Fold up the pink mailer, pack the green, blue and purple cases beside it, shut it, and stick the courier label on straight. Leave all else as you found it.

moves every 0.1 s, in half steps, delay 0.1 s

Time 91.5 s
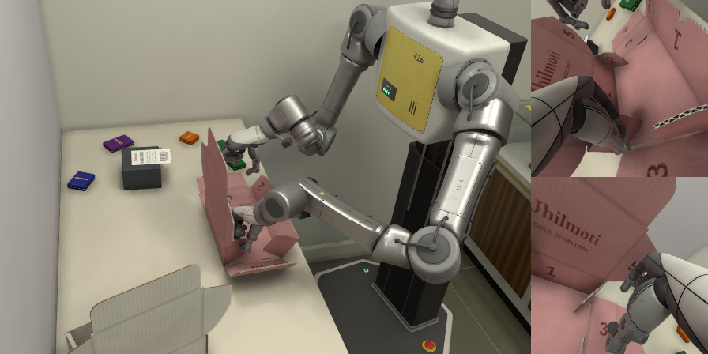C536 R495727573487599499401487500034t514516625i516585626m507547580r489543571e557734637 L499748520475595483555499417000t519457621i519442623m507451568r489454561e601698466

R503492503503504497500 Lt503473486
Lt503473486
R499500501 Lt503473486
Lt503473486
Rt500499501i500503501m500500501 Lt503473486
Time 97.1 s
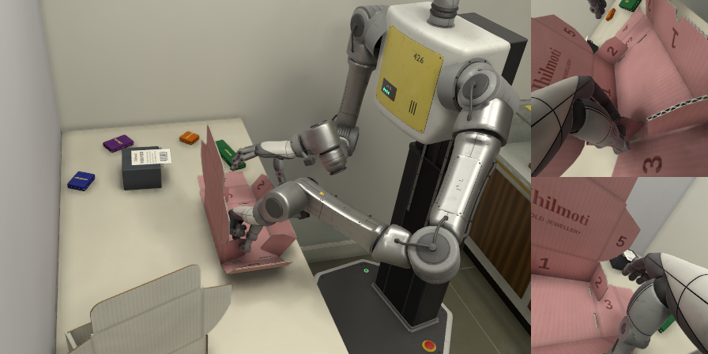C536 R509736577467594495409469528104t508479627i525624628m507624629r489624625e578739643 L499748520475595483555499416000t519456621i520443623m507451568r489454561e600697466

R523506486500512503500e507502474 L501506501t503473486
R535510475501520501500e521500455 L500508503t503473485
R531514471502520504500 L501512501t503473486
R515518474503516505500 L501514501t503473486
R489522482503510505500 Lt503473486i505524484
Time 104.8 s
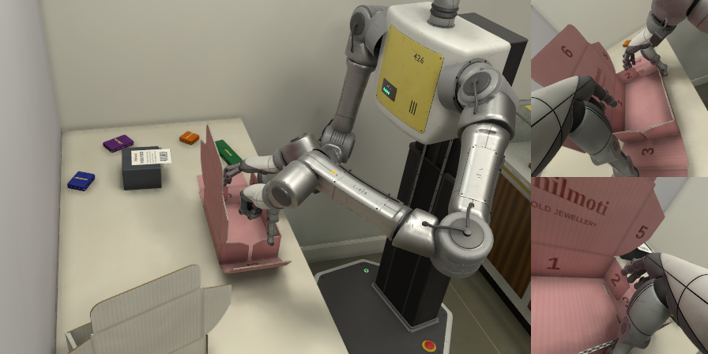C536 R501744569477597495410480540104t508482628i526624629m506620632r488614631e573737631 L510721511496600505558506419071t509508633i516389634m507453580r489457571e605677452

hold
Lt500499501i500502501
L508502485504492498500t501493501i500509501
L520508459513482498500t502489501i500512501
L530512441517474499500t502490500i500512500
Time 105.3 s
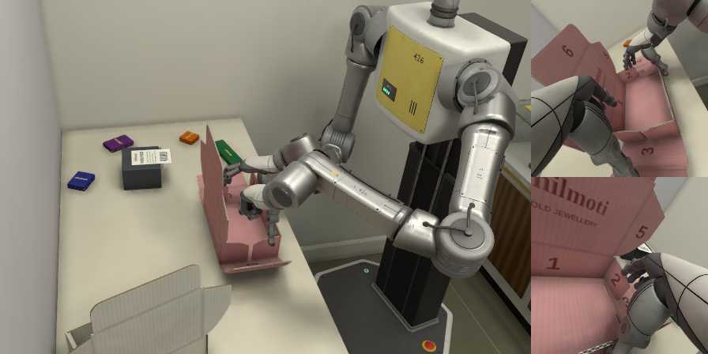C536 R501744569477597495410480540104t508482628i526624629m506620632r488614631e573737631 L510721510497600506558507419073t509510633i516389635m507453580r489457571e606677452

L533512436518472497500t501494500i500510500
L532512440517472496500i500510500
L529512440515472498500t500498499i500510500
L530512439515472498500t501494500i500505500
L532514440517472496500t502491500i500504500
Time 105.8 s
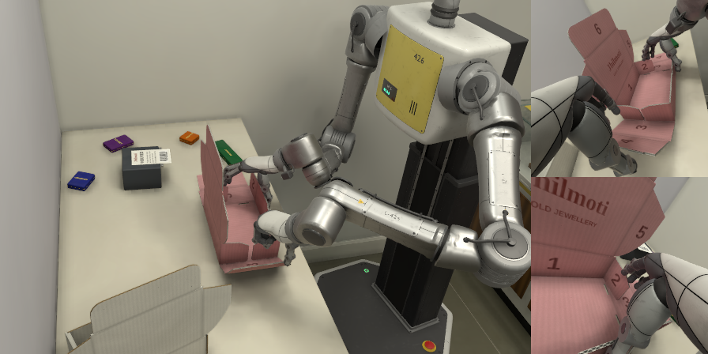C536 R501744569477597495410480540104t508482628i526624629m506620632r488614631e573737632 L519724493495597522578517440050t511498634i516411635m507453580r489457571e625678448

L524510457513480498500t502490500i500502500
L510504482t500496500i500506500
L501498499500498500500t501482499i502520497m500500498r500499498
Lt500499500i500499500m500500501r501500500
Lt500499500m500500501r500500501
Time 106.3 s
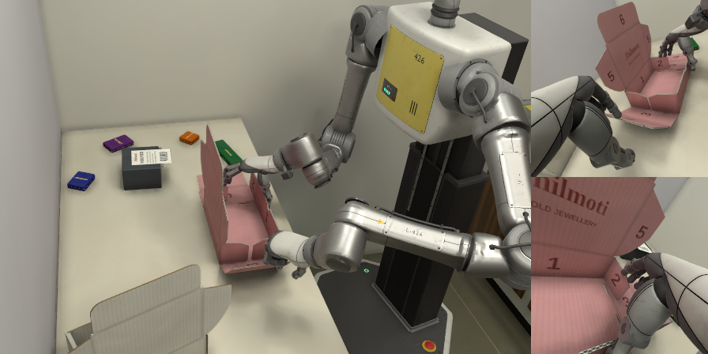C536 R501744569477597495410480540104t508482628i526624629m506620632r488614631e573737632 L524726484492595530586521454030t513484634i517422635m507453579r489456571e635678447

Lt500503500i499491501
Lt500501500i500497500
hold
hold
hold
L500504500503500500500
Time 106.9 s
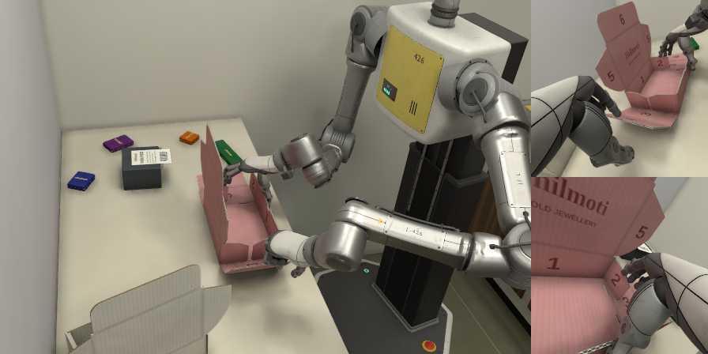C536 R501744569476597495410480540104t508482628i526624629m506620632r488614631e573737632 L524726484493595529586521454033t513484634i517415635m507453580r489456572e635677447

L501528487514500505500
L501552477525502508500
L498562490523502507500
L494556513514500505500
L492528539506502502500e487524512
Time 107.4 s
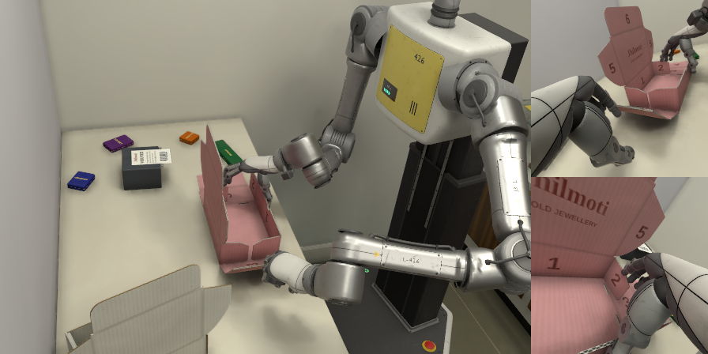C536 R501744568476597495410480540104t508482628i526624629m506620632r488614631e573737632 L524737481488589544584532457034t513484634i517415635m507453580r489456572e635686451

L489498557497506503500
L487480563493512505500
L484476563492516506500
L480476559489522509500
L478478558488530511500i500499500
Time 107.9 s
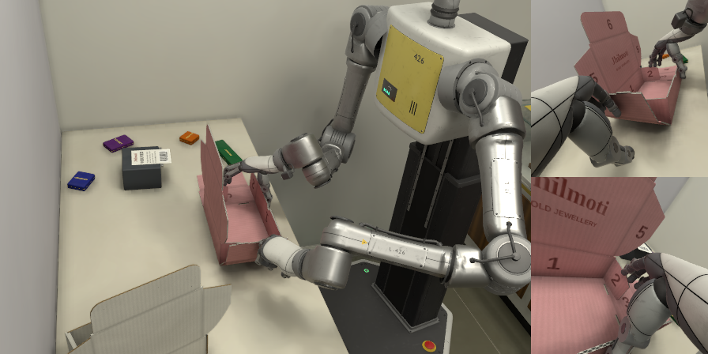C536 R501744569476597495410480540104t508482628i526624629m506620632r488614631e573737632 L520736496489590542578534448034t513484634i516415635m507453580r489456572e631689453

L478480555488532511500
L478484555485532511500
L481488552482532508500
L480492549482532505500i499498500
L480498544480530504500
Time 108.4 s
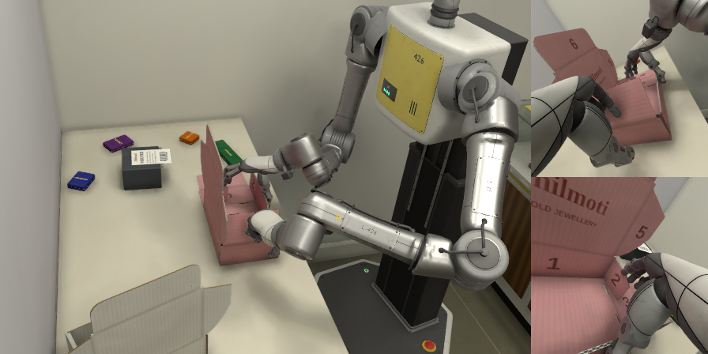C536 R501744569476597495410480540104t508482628i526624629m506620632r488614631e573737631 L514732509492594532555531423033t513484634i516416635m507453580r489456572e616689455

L481504539480530504500
L481510534480530504500
L481516531485526502500i500494501
L487520521500516503500i500492501
L494520510516508506500i500492501
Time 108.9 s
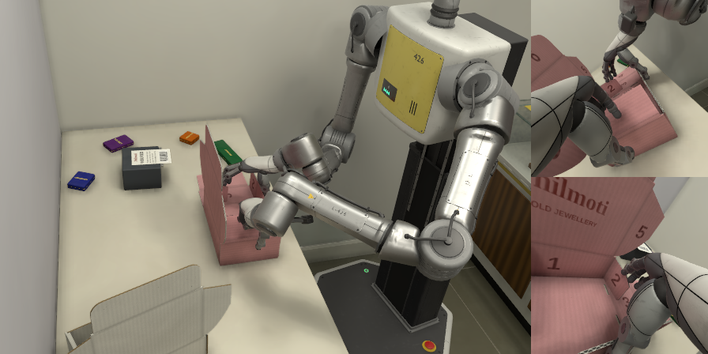C536 R501744569476597495410480539104t508482628i526624629m506620632r488614631e573737632 L509735518495598519531520407033t513484634i516416635m507453580r489456572e600687459

L499520507523502507500
L499516510524500506500
L497510516517500505500
L494506522509498502500i501501500e495510509
L497504516503498500500i501502500
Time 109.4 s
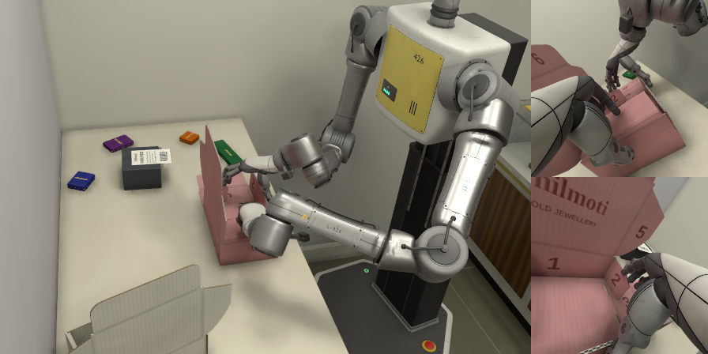C536 R501744568476597495410480540104t508482628i526624629m506620632r488614631e573737632 L508738521491593536527537411036t513484634i516410636m507453580r489456572e601694463

Li500502499
Lt500497500i500502500
Lt501484498i501516498m500500497r500500497
L500500503497500500500t502470493i503530494
L500502506484500497500t501476495i502523496m500500496r500500497
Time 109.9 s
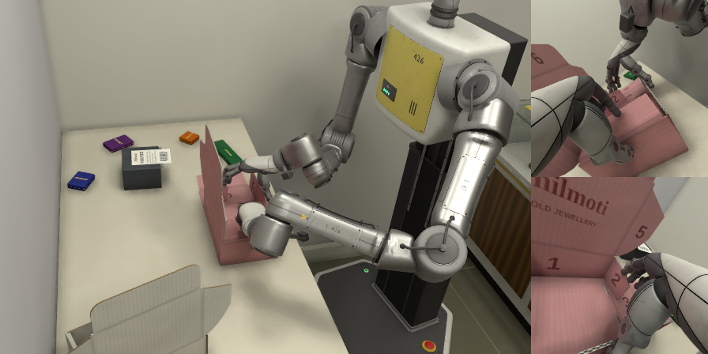C536 R501744569476597495410480540104t508482628i526624629m506620632r488614631e573737631 L507738522490592537528538412028t514480634i517419635m507453579r489456570e600694464

L499504510470500492500t501481496m500500497r500500497
L498502511463500491500t500491499i500501501m500500497r500500497
L497502513463500491500t499493499i499498501r500499498
L498506511463500491500t500490498i500501500
L498508511463500491500t500488498i500504500
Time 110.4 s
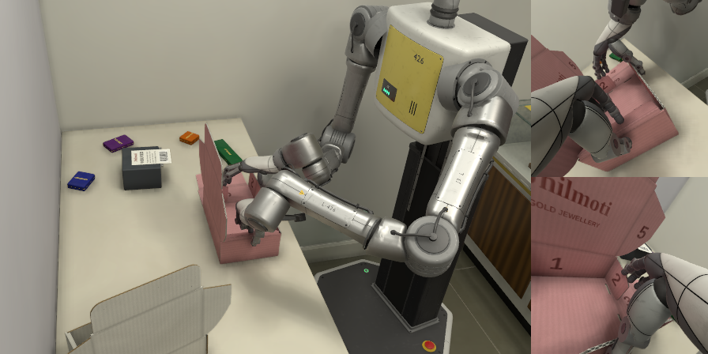C536 R501744569476597495410480540104t508482628i526624629m506620632r488614631e573737632 L507740522498599510530510405013t515471633i518431633m507453574r489456566e595688462

L499508510463500491500t500487497i500505499
L498512509463500491500t500486497i500506499
L499514507467502492500t500485496i500507498
L500518506471502493500t500484496i501506499
L500520503477500493500t500483495i501506499
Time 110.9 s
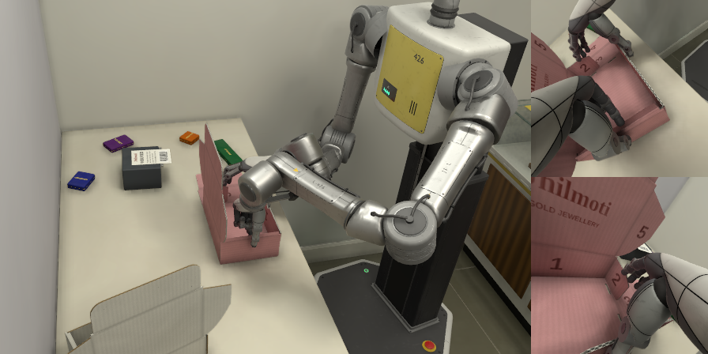C536 R501744569476597495410480540104t508482628i526624629m506620632r488614631e573737631 L507743522506597478528477407005t516467633i518438632m507453574r489455566e584682465

L500520500483500495500t500482495i501505499
L501522499490502496500t500480494i501506498
L502524494t500479493i501507498m500499499r500500499
L504524493499502499500t502480493i501510497
L504524493499502499500t502479493
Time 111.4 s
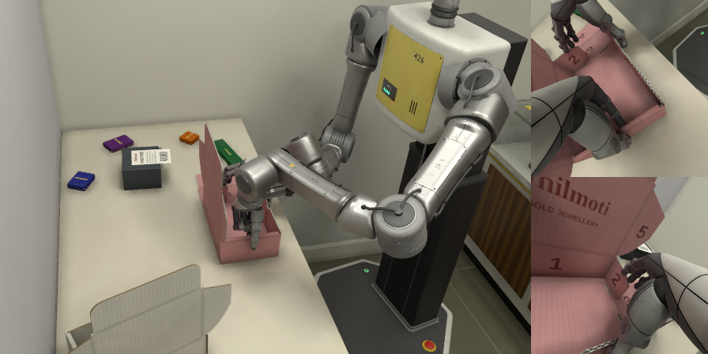C536 R501744569476597495410480540104t508482628i527624629m506620632r488614631e573737631 L507745521508594468527467410003t516466633i518439631m507453573r489455565e580681468

L504524493497502497500t502479493i502511497
L502524491498504496500t502478493i502511497
Lt502478492i502511496m500500499r500499499
Lt502477492i502511496
Lt502476491i502512495
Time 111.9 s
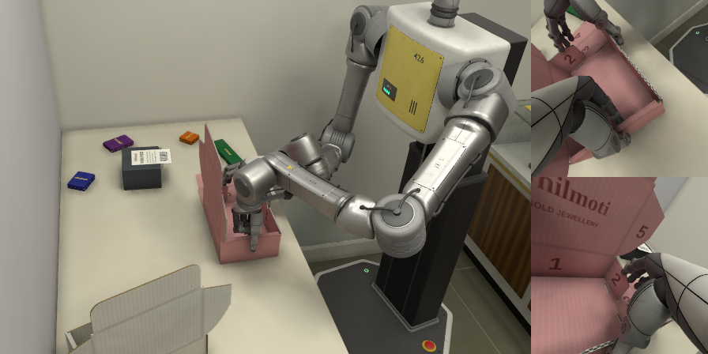C536 R501744569476597495410480540104t508482628i527624629m506620632r488614631e573737631 L507747521508594467524466409001t516464633i519442631m507452572r489455564e579682469

Lt502475490i501513495m500500499
Lt502474489i501514494r500500499
Lt503473489i503515494
Lt503473488i503516493
Lt503472488m500500499
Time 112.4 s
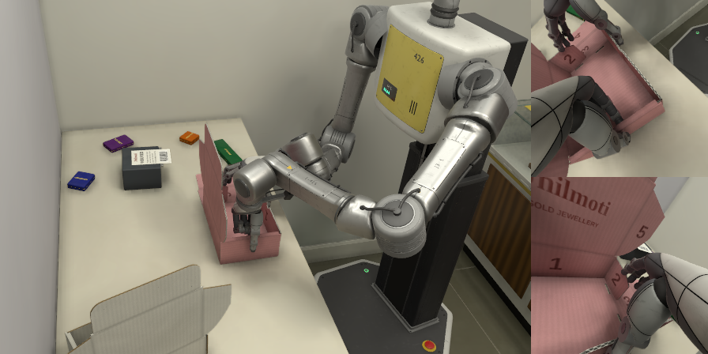C536 R501744569476597495410480540104t508482628i526624629m506620632r488614631e573737631 L507747521508594467524466409000t516463633i520442631m507452571r489455563e579682469

Lt503471488i502518492r500500499
Lt503470487
L504508496509498502500t503471487m500499499r500499499
L504502496520498504500t502475490i502514494m500499498r500499499
L504498496526498507500t502478492i502511496r500499498
L504496496529498507500t502481493i502510497
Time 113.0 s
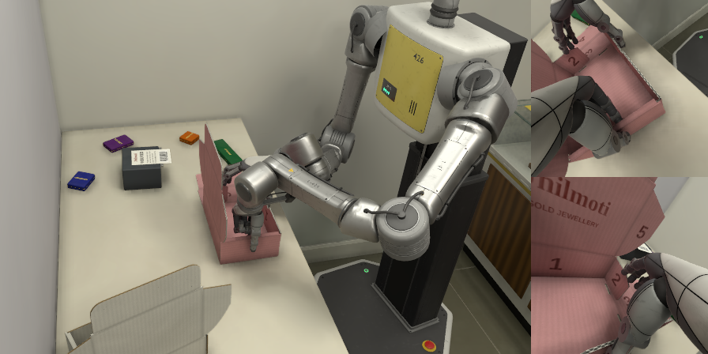C536 R501744569476597495410480540104t508482628i526624629m506620632r488614631e573737631 L507747521507596474525474407000t517463632i518442631m507451569r489454562e582683467

L504498496532500507500t501483494i502509497m500500499
L505498494532500509500t501485495i502510496
L504500498520498507500t501483495i502514495
L503500500t501484495
L501500501501500499500t501485495
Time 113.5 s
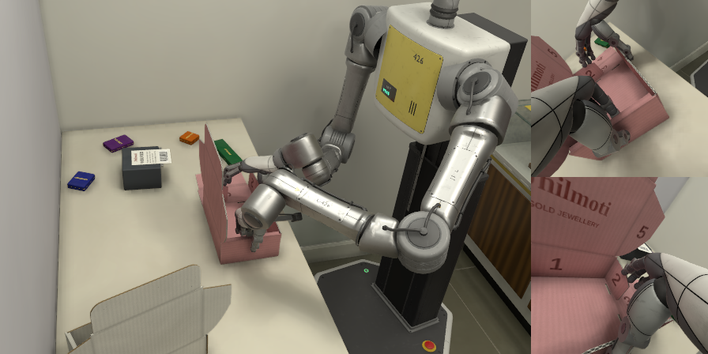C536 R501744569476597495410480540104t508482628i526624629m506620632r488614631e573737631 L507746520500600499527499404000t517461633i519440633m507451568r489453560e591687463

Lt501485495
Lt501486495
Lt501486495i502514494
L501506501t501486495
L501512501t501486495
L501516501t501486495
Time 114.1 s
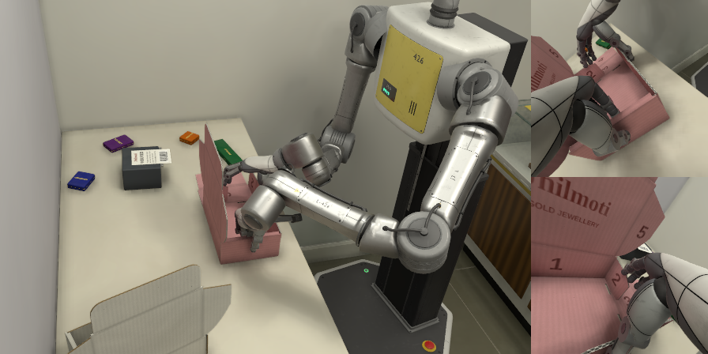C536 R501744569476597495410480540104t508482628i526624629m506620632r488614631e573737631 L507746520500600500527500404000t517461633i519440633m507451568r489453560e591687463

L501520501t501486496
L501524501t501486496i501513495
L503528500t501484494i500510496
Rt500498499i498499500m500504497r500510494 L503532500t501483494
L504536498t501483494
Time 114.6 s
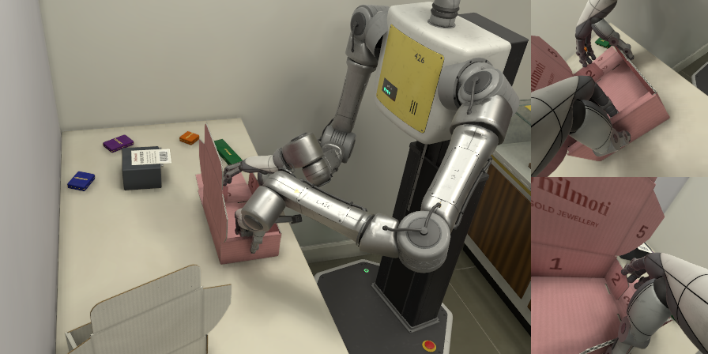C536 R501744569477597495410480540104t508482628i526624629m506620632r488614631e573737631 L507747520500600500527500404000t517462633i518442632m507450565r489453560e591687464

L504536498t501483494
Rt500498500 Lt501483494
Ri499495501 Lt501482494
Rm501500500 Lt501482494
Ri499494502 Lt501482494
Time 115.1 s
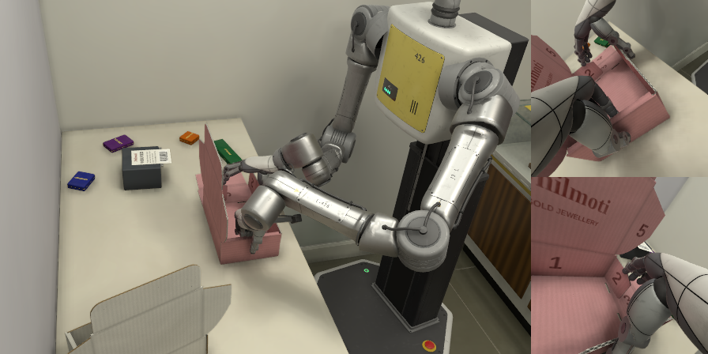C536 R501745569477597495410481540104t507479627i526627627m506624628r488624625e573737631 L507748520499600499527499404000t516463633i518443632m507451564r489453560e591688464

Ri498493503 Lt501482494
Rt500501499 Lt501483495i501506498
Ri498492503 L504534496t501485496i501505499
Ri498492503 L505536494t501486496i500503499
L505538494t501486496
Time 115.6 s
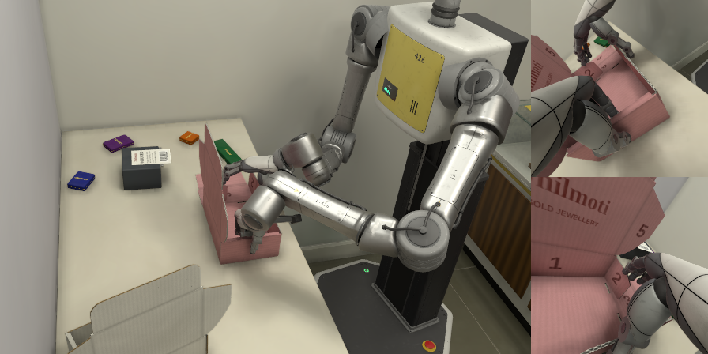C536 R501745569477597495410481540104t508479627i525626627m507624628r488624625e573737631 L507748521499600499526499404000t516463634i518443632m507451564r489453560e591688464

Rt500499500i499492503 L507538493t501487496i500502499
Ri499492504 Lt501487496
L505538491t501487497
Ri499492504 Lt501487497i500501500
Lt501488497
Ri499491503 Lt501488496
L507538493t501488496
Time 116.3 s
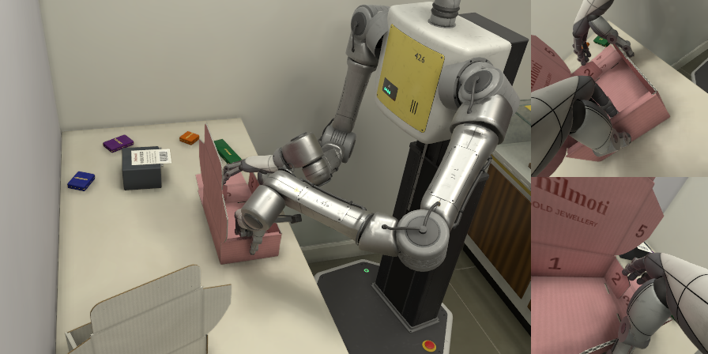C536 R501744569477597495410481540104t508479627i525625628m507624629r488624625e573737631 L507748521499600498526498404001t516464634i518442632m507451563r489453560e591688464

Ri499491503 Lt501487496
Lt501487496
Lt501487496
R499500499500500500500 L499502499500500500500t501487496
Lt501487497
Lt501488497i501504499
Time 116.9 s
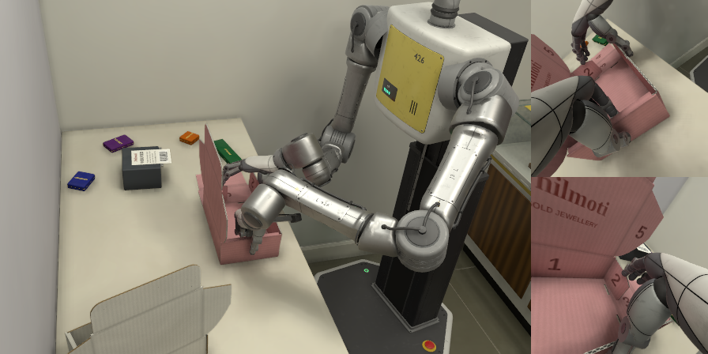C536 R501744569475597496411479540104t508479627i524622629m507624629r488624625e572737631 L506747520499600496526497404001t516463634i518441633m507451565r489453560e591687464

Lt501488497
Ri500495502 Lt501489496i501505498
Ri500496502 Lt501489496
R501504501 L503510503t501489496
R500510503498500493500i500497501 L508528499505498497500t501489497
R499514501498500490500i500497501 L513544498507498495500t501488497
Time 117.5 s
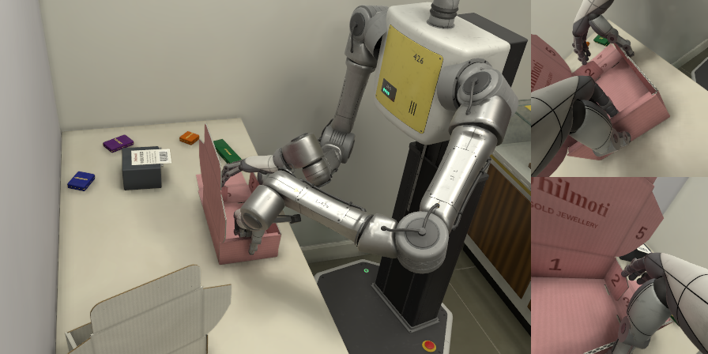C536 R501744569476597495411479540104t508479627i525621630m507624628r488624625e573737631 L506748520498600497526498404001t516463634i518442633m507451565r489453560e591687464

L513546498505498494500t501487496i500503499
Lt501486496
Lt501486496
Lt501485496
R499506499i500491503m500499500 Lt501485496
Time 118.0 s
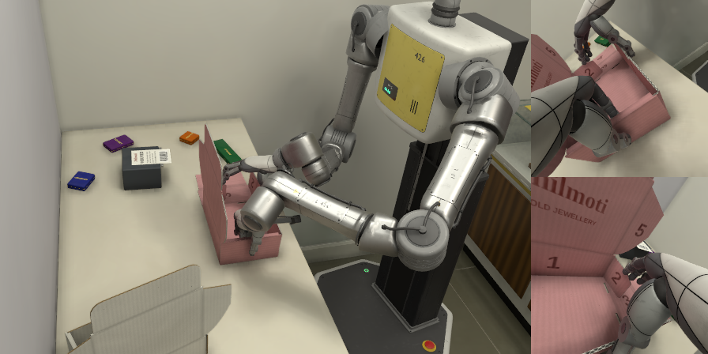C536 R501745569477597495410481540104t508479627i525626627m507624628r488624625e573737631 L507748520499600499527499404002t516466634i518443632m507451563r489453560e591688465

R503488500i500491504 Lt501485496
R507472501498494493500i500491503 Lt501485496
R506466502501484493500i499494502 Lt501485496
R503470505504476496500i500503498 L510540498t501485496
R501476508504470496500i500506498 Lt501486496
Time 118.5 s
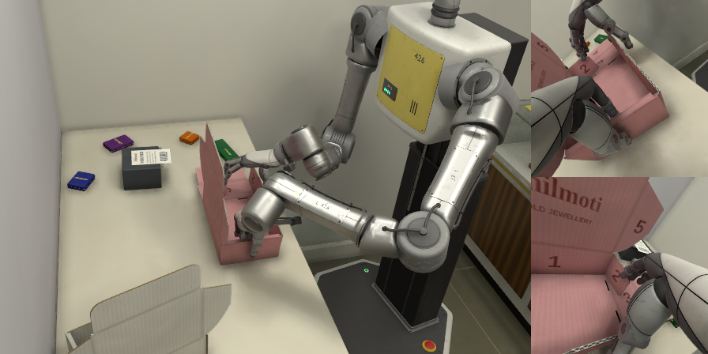C536 R502740569480598494408484535104t508479627i525616631m507624628r488624625e572737631 L507749519499600499527499404001t516465634i518443632m507452560r489453560e591688464

R501478508504466496500i500507498m500500501e474498533 Lt501486496
R499478510505466494500i500507498m500499501 Lt501485496
R501478508505466494500i499506498 Lt501485496
R501478508505468497500 Lt501485496
R502476510505468497500i498503498m501497501 Lt501486496
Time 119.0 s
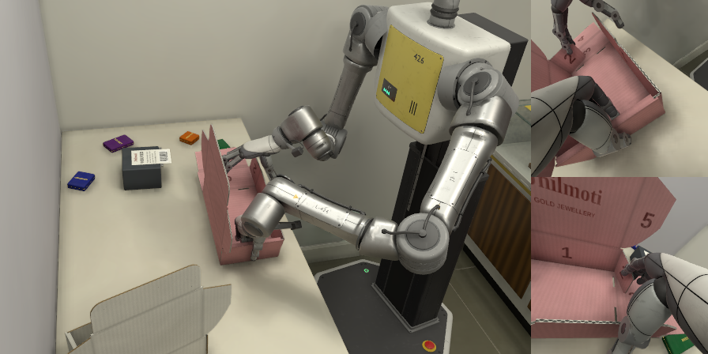C536 R503733571486599494401486504104t508479627i526623629m506626628r488624625e566737638 L508752519501600499527499404001t516465634i518443632m507451566r489453559e592690465

R505476510504468496500 Lt501487496
R503476508504466496500m502496501 Lt501488496i501503499
R502478510504466496500e465490525 Lt501488497
R502480510504470496500i499500500e466490523 Lt501489497
R500486506501484499500 Lt500489497i500504499
